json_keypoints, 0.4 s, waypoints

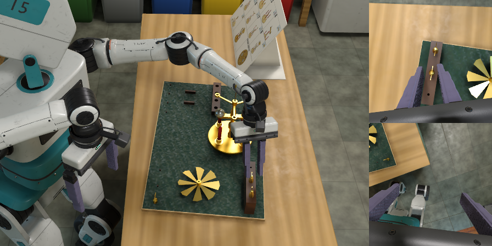R 398 -188 1197, 0 0 -100, 0 -100 0, 128. L 670 199 984, 22 -26 -94, -77 -64 0, 29. Base. Camera 888 -716 2137, -31 62 -72, 88 47 2
{"right": {"points": [397.6, -188.1, 1317.1, 397.9, -113.8, 1197.3, 397.7, -261.8, 1197.0]}, "left": {"points": [644.0, 230.0, 1096.4, 651.8, 183.0, 983.6, 689.2, 214.5, 983.7]}, "base": [0.0, 0.0, 0.000]}

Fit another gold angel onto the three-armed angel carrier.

{"right": {"points": [397.9, -187.7, 1317.1, 398.2, -113.5, 1197.2, 398.0, -261.5, 1196.9]}, "left": {"points": [643.5, 230.2, 1062.6, 651.0, 183.2, 949.7, 688.5, 214.8, 949.7]}}
